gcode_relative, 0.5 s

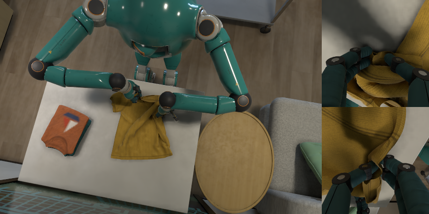R 337 -41 37, -4 26 -96, -99 -14 0, 0, tips 0 -2 143, 12 5 149, -12 2 147. L 389 117 17, 1 0 -100, 69 -72 1, 22, tips 0 24 145, 12 -13 147, -12 -16 147. Base. Camera 615 136 1179, -20 -4 -98, -17 99 -1

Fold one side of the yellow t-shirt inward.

T1 G91 G1 X0.0 Y0.0 Z0.0 A0.0 B0.0 C0.0 S0.6
T2 G91 G1 X0.0 Y0.0 Z0.0 A0.0 B0.0 C0.0 S11.6
T2 M100 (index) 0.0 8.6 0.2
T2 M100 (middle) 0.0 8.0 0.1
